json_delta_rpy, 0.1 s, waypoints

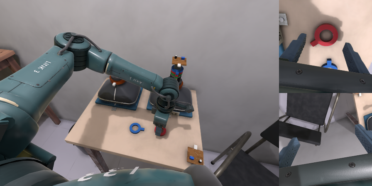R 398 -316 473, 0 0 -100, 0 100 0, 110. L 422 66 46, 0 1 -100, -100 1 0, 74. Base. Head 23 44. Camera 105 32 533, 66 28 -69, 39 -92 0

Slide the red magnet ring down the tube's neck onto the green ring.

{"right": {"position": {"x": -0.2, "y": 0.3, "z": 0.0}}, "left": {"position": {"x": -1.5, "y": -1.9, "z": -1.6}, "rotation": {"roll": -0.4, "pitch": -0.2, "yaw": -0.8}}, "base": {"forward": 0.3, "left": -0.2, "turn_left": 0.0}, "head": {"pan": -0.6, "tilt": -0.1}}
